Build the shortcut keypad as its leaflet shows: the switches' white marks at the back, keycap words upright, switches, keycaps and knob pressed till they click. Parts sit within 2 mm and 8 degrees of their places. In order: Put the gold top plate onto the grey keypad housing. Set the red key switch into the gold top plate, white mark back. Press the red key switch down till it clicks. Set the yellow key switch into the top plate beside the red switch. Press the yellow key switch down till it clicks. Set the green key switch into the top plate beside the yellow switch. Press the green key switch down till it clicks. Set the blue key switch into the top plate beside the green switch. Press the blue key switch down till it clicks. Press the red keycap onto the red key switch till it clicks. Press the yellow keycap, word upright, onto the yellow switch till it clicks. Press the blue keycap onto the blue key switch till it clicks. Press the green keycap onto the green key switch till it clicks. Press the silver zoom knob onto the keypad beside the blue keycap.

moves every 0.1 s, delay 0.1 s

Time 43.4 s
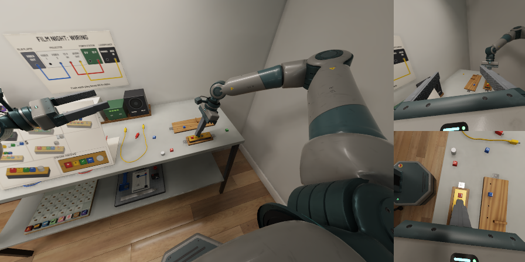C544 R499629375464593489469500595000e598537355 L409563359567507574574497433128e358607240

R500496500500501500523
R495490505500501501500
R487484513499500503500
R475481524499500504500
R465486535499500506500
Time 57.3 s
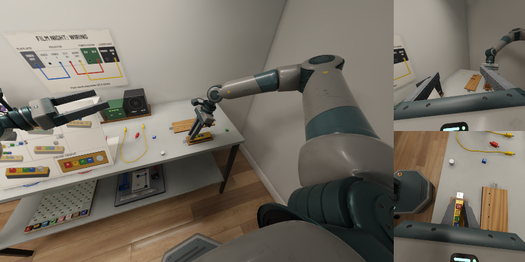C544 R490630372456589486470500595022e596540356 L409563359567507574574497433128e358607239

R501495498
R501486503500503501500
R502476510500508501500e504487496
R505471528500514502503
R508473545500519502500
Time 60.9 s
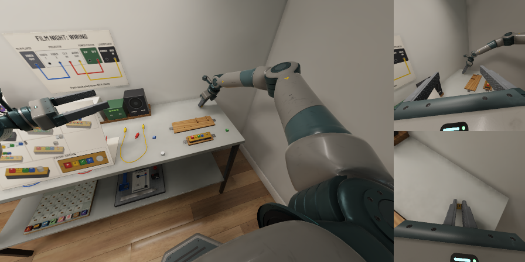C544 R504633457461584539570500571016e575547363 L410563358567507574574497433128e358607239

R494460454500479500500
R493472441500477500500
R492485433499475500500
R491493429499475500500e532497487
R491497427499475500500e529500488
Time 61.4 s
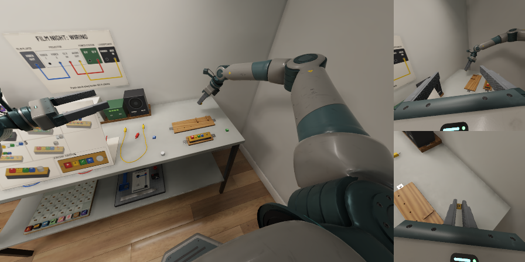C544 R502619440453584528549499587016e588540359 L410563358567507574574497433128e358607239

R490498427499475500500e525501489
R491499426499475500500e522502490
R491499426499475500500e519503491
R492500426499475500500e517505492
R491500426499475500500e514504493
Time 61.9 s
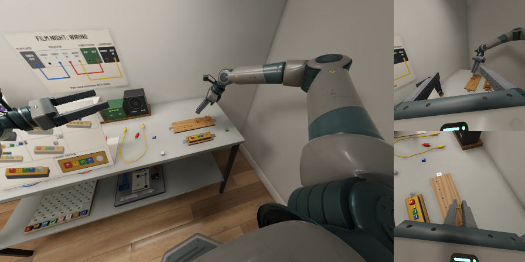C544 R499618412447584511518499598016e600540354 L409563358567507574574497433128e358607239

R492501426499475500500e510504495
R492502427499475500500e508505496
R493507433499477500500e505506498
R494512441499479500500e500508501
R496517458499484500500
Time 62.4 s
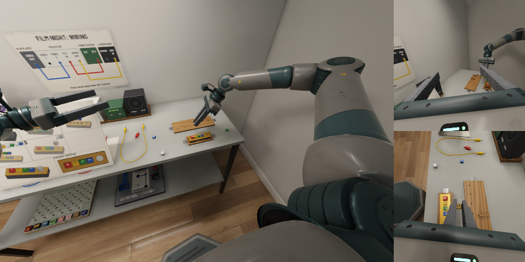C544 R496619384446584493485499599016e605541351 L409563358567507574574497433128e358606239

R497518474499489500500
R499515487499494500500
R500510494
R500506497
hold
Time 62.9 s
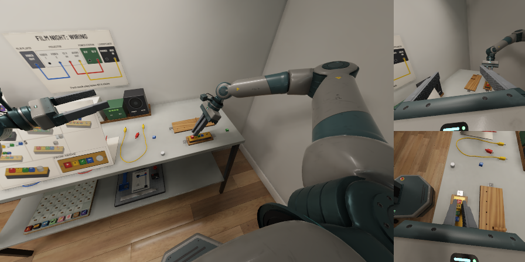C544 R495626373448584483470500595016e605544351 L409563358567507574574497433128e358606239

hold
hold
hold
R501502500
R501504500
R501506500
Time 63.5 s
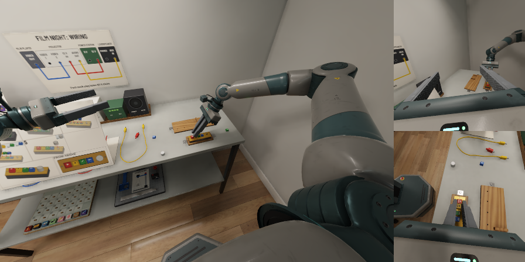C544 R495627373448584483470500595016e605544352 L409563358567507574574497433128e358606239

R501506499
R500506499
R500505499
R500505499
R500506498
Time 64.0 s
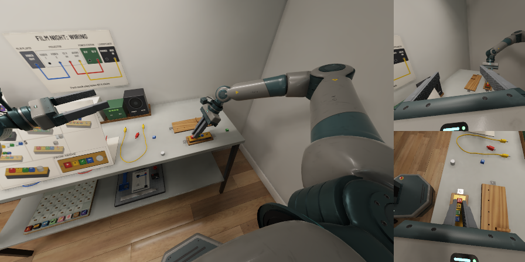C544 R495629373448584483470500595016e604546352 L409563358567507574574497433128e358606239

R500507498
R501508498
hold
hold
hold
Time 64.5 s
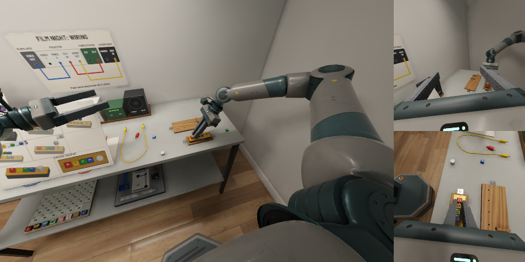C544 R495630374447583484470499595016e604546352 L409563359567507574574497433128e358607240

R500504498
R500500498500500499510
R500500498500500499506
R499495499500500500500
R496485499
